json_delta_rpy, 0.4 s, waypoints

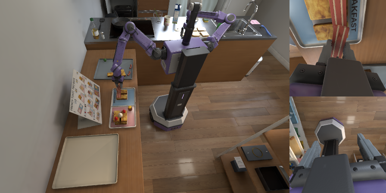R 379 -191 278, 0 0 -100, 0 -100 0, 94. L -5 601 82, 0 0 -100, 46 89 0, 31. Base. Camera -865 604 1044, 57 -17 -80, -25 -97 2

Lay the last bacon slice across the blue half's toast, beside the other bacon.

{"right": {"position": {"x": 0.0, "y": -0.1, "z": -0.1}}, "left": {"position": {"x": -51.2, "y": -29.7, "z": 1.5}, "rotation": {"roll": -0.3, "pitch": 0.3, "yaw": 15.4}, "grip": 0.32}}
